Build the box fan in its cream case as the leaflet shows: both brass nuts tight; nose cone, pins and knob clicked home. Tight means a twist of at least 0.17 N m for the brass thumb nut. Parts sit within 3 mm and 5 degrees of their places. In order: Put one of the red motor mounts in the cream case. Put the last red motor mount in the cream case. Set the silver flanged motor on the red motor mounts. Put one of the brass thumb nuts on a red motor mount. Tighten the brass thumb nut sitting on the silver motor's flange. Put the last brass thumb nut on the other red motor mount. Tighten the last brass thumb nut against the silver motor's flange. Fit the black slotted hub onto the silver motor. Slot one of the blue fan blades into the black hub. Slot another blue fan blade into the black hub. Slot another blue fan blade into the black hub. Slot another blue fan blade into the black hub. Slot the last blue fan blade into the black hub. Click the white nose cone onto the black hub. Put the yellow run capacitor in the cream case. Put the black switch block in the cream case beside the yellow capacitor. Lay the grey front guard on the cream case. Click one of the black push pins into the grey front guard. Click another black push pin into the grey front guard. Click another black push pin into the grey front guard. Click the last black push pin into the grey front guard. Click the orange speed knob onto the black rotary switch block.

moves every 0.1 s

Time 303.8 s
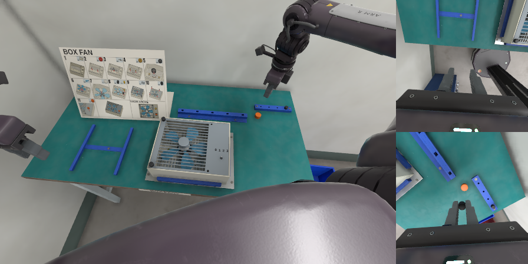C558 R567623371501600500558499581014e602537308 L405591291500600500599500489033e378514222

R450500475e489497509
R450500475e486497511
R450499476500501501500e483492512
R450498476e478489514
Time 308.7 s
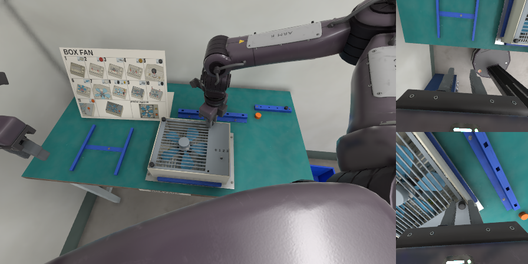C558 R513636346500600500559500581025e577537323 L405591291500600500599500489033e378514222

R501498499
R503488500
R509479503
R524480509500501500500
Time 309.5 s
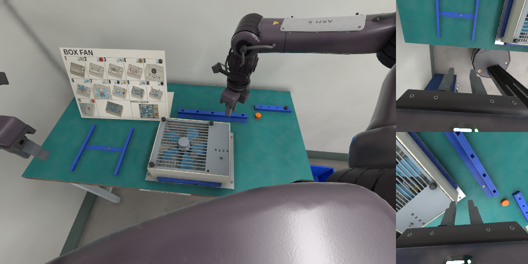C558 R533627354500600499562501578025e592535315 L405591291500600500599500489033e378514222

R548500519501502500500
R548499518501502500500
R548499518500503500500
R549500518500503499500
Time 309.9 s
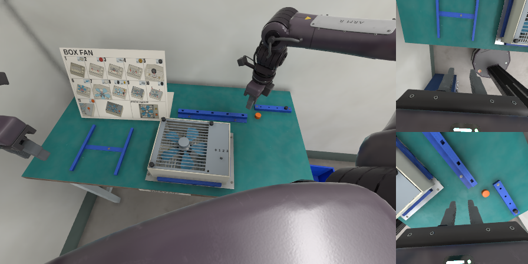C558 R555627363499600500565501576025e601537309 L405591291500600500599500489033e378514223

R548500519500502499500
R547499519500502500500e504500496
R547499518500503500500e502500498
R547499518501503499500e499500501
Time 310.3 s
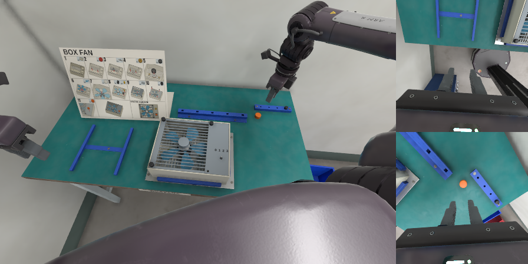C558 R576627371499600499568501573025e604538306 L405591291500600500599500489033e378514222

R547500518501502499500
R546503518501502500500
R544509517500502500500
R538518515500502499500
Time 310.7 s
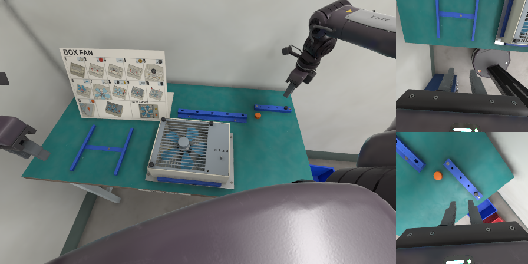C558 R597630380499600499570501571025e601539309 L405591291500600500599500489033e377514223

R530527512
R519534507501501499500e485524513
R510536502e489528510
R505530499e491522507
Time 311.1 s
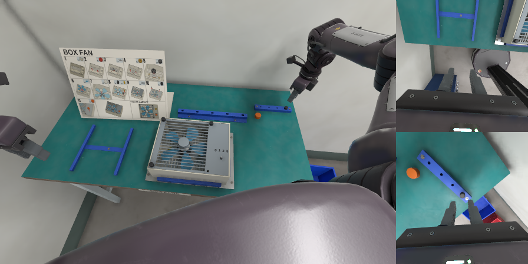C558 R607645383500600500571500570025e596549314 L405591291500600500599501489033e378514222

R501521498e492514505
R499512499e494509505
R499505499
hold
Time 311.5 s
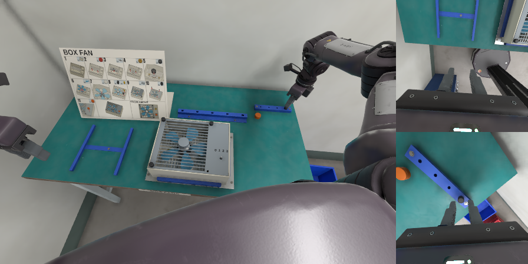C558 R607651384500600500571500570025e594552315 L405591291500600500599500489033e378514222

hold
hold
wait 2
R498499498
hold
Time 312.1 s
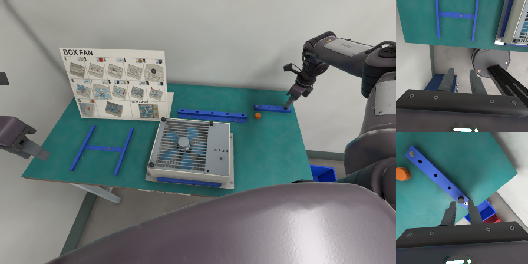C558 R607651384500600500571500570025e594552315 L405591291500600500599500489033e378514222

R498498498
hold
hold
hold
